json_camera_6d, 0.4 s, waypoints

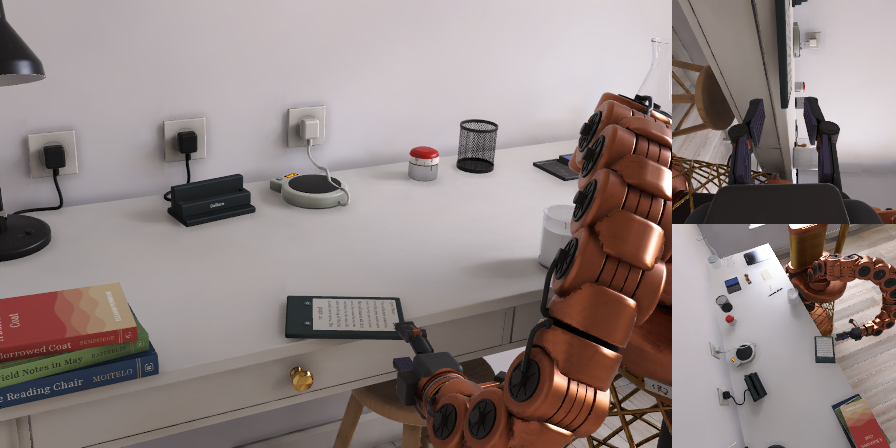R 95 170 1221, -28 -31 91, 4 -95 -31, 42. Camera 636, 3 -92 -39
{"arm": {"position": [0.095, 0.170, 1.221], "rotation": [-0.959, 0.054, -0.277, 0.035, -0.950, -0.309], "gripper": 0.042}}

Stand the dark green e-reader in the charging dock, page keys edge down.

{"arm": {"position": [0.097, 0.173, 1.223], "rotation": [-0.957, 0.085, -0.277, 0.028, -0.925, -0.379], "gripper": 0.042}}
